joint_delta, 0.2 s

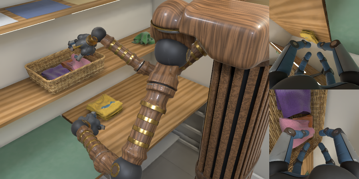R joints -41 40 12 86 -31 -75 67, 881 131 516, 81 0 -58, 42 -70 58, 55, tips 0 -37 179, 37 0 179, 0 37 179, -37 0 179. L joints 107 47 -119 106 81 -43 -66, 568 303 209, 51 -60 -61, -26 57 -78, 37, tips 0 29 179, 29 0 179, 0 -28 179, -29 0 179. Torso joints 581. Base. Camera -412 937 1196, 59 -59 -55, -72 -69 -3

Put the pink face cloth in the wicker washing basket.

R500499500502500499500499t500500500i500500500m500500500r501500500 L500500500500500500500501t500500500i501500500m500500500r500500500 B500500500
